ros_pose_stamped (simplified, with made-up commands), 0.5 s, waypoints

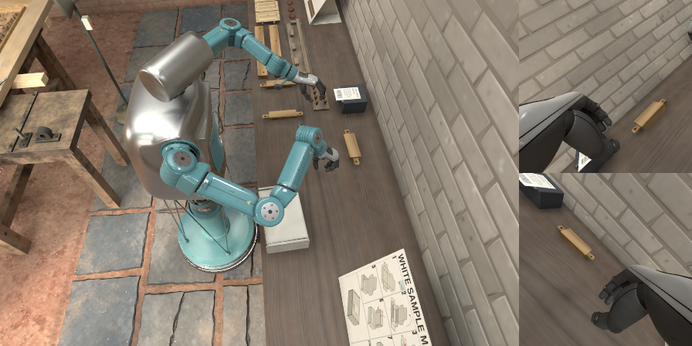R 532 -106 983, -19 -1 -98, 98 5 -19, 26, tips 15 27 124, 21 67 126, 4 67 126. L 550 226 1016, 36 -21 -91, -91 15 -39, 26, tips 15 -26 124, 21 -67 125, 4 -67 125. Base. Camera 327 -822 2058, -3 55 -83, 100 -4 -6
right_pose: {position: {x: 0.5317, y: -0.1061, z: 0.9833}, orientation: {x: -0.686, y: -0.721, z: 0.069, w: 0.066}}
right_gripper: {position: 0.0256}
right_thumb: {thumb_x: 0.0149, thumb_y: 0.0267, thumb_z: 0.1241}
right_index: {index_x: 0.0209, index_y: 0.0672, index_z: 0.1255}
right_middle: {middle_x: 0.0042, middle_y: 0.0673, middle_z: 0.1257}
left_pose: {position: {x: 0.5499, y: 0.2255, z: 1.0164}, orientation: {x: -0.622, y: 0.753, z: -0.200, w: 0.074}}
left_gripper: {position: 0.0263}
left_thumb: {thumb_x: 0.0151, thumb_y: -0.0261, thumb_z: 0.1244}
left_index: {index_x: 0.0210, index_y: -0.0675, index_z: 0.1250}
left_middle: {middle_x: 0.0036, middle_y: -0.0672, middle_z: 0.1254}
base: {forward: 0.0000, left: 0.0000, turn_left: 0.000}

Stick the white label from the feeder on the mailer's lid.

right_pose: {position: {x: 0.5316, y: -0.1061, z: 0.9832}, orientation: {x: -0.686, y: -0.721, z: 0.069, w: 0.066}}
right_gripper: {position: 0.0259}
right_thumb: {thumb_x: 0.0148, thumb_y: 0.0264, thumb_z: 0.1242}
right_index: {index_x: 0.0208, index_y: 0.0677, index_z: 0.1258}
left_pose: {position: {x: 0.6112, y: 0.3780, z: 1.0325}, orientation: {x: -0.656, y: 0.651, z: -0.278, w: 0.262}}
left_thumb: {thumb_x: 0.0157, thumb_y: -0.0255, thumb_z: 0.1245}
left_middle: {middle_x: 0.0037, middle_y: -0.0667, middle_z: 0.1254}
